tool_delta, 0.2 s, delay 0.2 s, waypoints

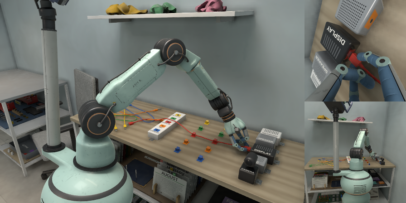R 421 589 861, 50 81 -31, -65 58 49, 24, tips 0 28 102, 15 4 145, -16 4 145. Base. Camera 622, -1 37 93, 100 3 0

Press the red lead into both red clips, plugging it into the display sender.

R500496504501506507485t500500500i478493488m522492487 B500500500
